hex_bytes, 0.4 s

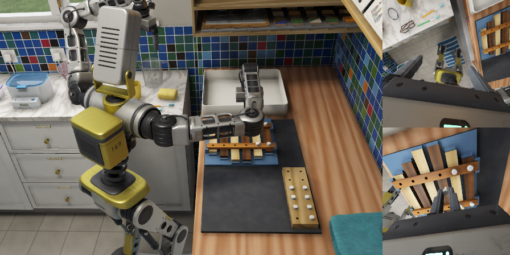R 190 1000 1408, 0 100 0, 100 0 -5, 14. L -228 705 1515, 0 100 0, 79 0 -62, 110. Base. Camera 1132, -3 60 80, 100 6 0

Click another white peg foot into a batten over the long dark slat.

91D75B936800800800FFE800800800800800800000800800800
